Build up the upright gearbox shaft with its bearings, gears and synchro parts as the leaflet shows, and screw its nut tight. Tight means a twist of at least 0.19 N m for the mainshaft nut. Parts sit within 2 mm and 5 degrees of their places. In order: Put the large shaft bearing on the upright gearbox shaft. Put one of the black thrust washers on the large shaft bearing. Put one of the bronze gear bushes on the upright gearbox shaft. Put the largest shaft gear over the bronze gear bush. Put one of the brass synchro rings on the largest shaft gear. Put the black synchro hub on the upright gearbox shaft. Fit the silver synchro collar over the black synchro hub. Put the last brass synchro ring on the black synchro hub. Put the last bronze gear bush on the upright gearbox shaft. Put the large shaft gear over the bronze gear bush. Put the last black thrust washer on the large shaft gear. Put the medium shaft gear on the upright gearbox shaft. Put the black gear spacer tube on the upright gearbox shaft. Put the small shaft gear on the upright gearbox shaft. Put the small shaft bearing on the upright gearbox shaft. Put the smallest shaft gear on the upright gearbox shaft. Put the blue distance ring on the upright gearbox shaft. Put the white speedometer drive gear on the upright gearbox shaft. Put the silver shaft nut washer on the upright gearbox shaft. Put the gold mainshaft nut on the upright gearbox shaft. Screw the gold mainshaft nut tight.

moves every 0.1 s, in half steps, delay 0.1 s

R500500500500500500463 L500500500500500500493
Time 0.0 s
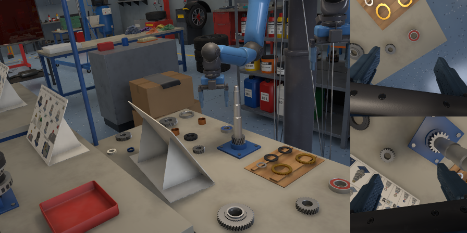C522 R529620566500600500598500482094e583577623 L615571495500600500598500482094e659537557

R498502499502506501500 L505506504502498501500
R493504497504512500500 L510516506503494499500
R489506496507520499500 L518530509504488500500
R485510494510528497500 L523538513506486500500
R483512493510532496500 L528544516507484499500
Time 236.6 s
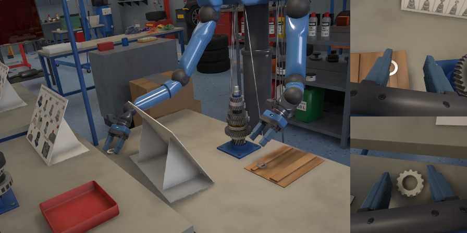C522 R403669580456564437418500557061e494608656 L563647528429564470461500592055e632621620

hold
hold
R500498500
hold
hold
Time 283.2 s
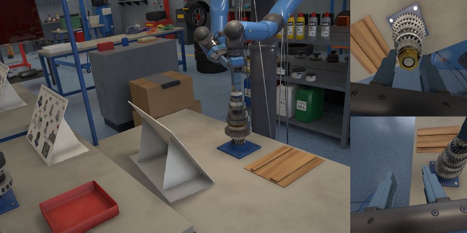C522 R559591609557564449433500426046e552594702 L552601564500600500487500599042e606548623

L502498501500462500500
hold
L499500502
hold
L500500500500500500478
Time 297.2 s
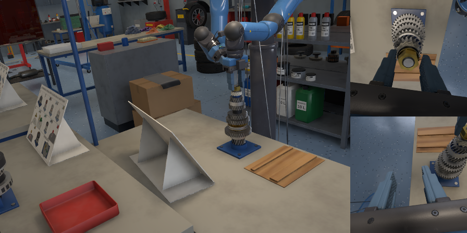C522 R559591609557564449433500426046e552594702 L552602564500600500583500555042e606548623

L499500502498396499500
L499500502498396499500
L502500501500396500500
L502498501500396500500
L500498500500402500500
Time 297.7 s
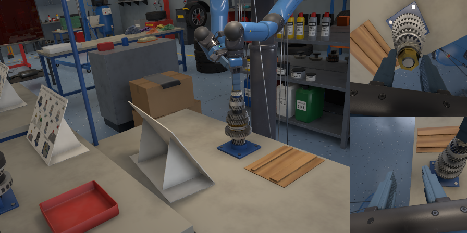C522 R559591609557564449433500426046e552594702 L552602564500600500498500600042e606548623

L500500500500440500500
L500500500500480500500
hold
hold
L500498500500500500478
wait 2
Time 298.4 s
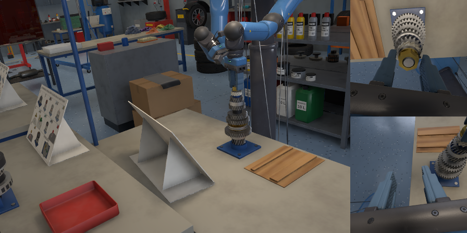C522 R559591609557564449433500426046e552594702 L552602564500600500462500592042e606548623

hold
hold
hold
L500500500499508502500
L500500500499546502500
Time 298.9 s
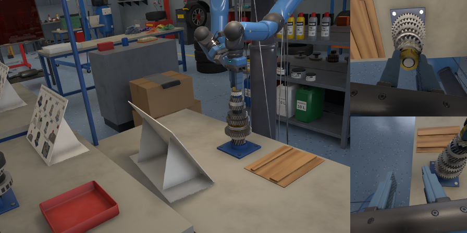C522 R559591609557564449433500426046e552594702 L552602564500600500463500593030e606548623

L500500500500584500500
L500500500500600500500
L500500500500604500500
L500500500500606500500
L500500500500606500500
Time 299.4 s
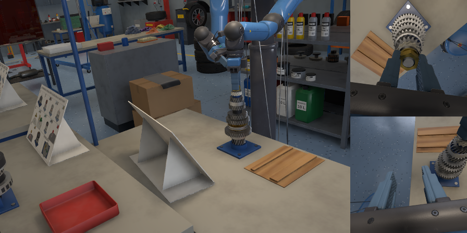C522 R559591609557564449433500426046e552594702 L552602564500600500543500590030e606548623

L502500501500604500500
L502500501500604500500
L500500500500604500500
L500500500500600500500
L500500500500576500500
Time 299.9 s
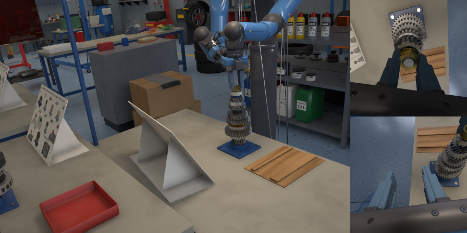C522 R559591609557564449433500426046e552594702 L552602564500600500599500512030e606548623

L502500501500548500500
L502500501500536500500
L502500501500534500500
L502500501500534500500
L502500501500540500500
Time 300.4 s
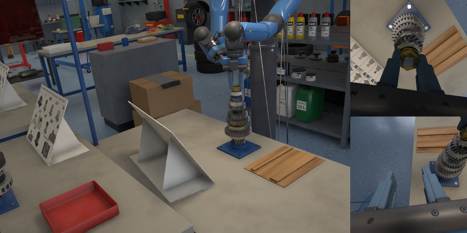C522 R559591609557564449433500426046e552594702 L552602564500600500595500467030e606549623

L502500501500564500500
L502500501500590500500
L502500501500602500500
L502500501501604498500
L502500501501606498500
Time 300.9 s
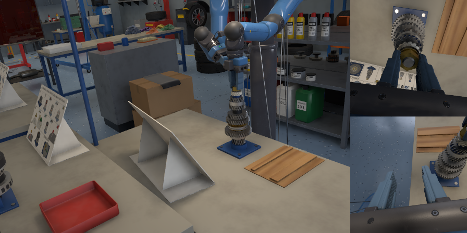C522 R559591609557564449433500426046e552594702 L552602564500600500546500411030e606549623

L502500501500600500500
L502500501500574500500
L502500501501548498500
L502500501500538500500
L502500501500536500500
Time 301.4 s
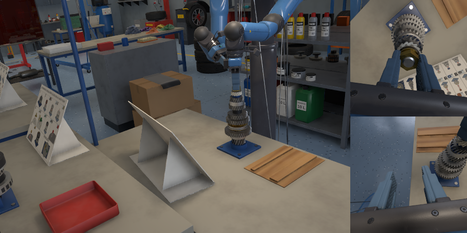C522 R559591609557564449433500426046e552594702 L552602564500600500476500403030e606548623

L502500501501534498500
L502500501500538500500
L502500501500564500500
L502500501501586498500
L502500501500572500500
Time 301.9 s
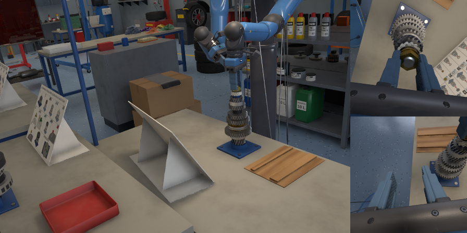C522 R559591609557564449433500426046e552594702 L552602564500600500433500425030e606549623

L502500501500548500500
L502500501501536498500
L502500501500534500500
L502500501500534500500
L502500501501540498500
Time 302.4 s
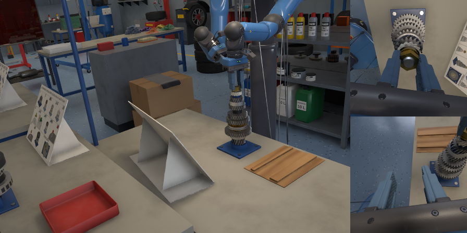C522 R559591609557564449433500426046e552594702 L552602564500600500408500462030e606549623

L502500501500564500500
L502500501500582500500
L502500501501558498500
hold
hold
